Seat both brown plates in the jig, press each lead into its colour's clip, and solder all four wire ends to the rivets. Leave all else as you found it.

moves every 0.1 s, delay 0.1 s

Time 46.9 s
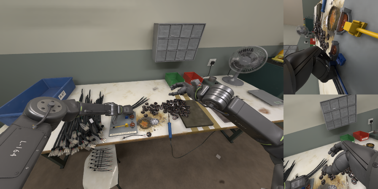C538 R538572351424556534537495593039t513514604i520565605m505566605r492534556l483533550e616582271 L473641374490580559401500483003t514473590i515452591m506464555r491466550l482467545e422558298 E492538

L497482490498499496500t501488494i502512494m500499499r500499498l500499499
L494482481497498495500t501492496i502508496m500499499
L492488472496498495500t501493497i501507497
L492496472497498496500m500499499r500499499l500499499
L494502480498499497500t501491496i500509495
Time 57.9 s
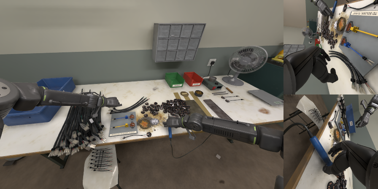C538 R547642345507588546401500514039t513514604i520565605m505566605r492534556l483533550e616571277 L453618369492580560401500486016t514481590i514441591m505463562r492466555l482467550e408535289 E492538

hold
R500501500
hold
hold
Ri501501501
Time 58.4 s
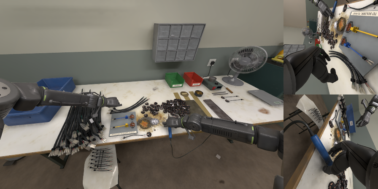C538 R547643346507588546401500514039t513514604i519565605m505566605r492534556l483533550e616571278 L453618369492580560401500486016t514481590i514441591m505463562r492466555l482467550e408535289 E492538

Rt500505500i501496500m500495500
hold
Ri500495500
Rt500504500m500496500
Rt500503500m500496500
Rt500503500i500495500m500496500
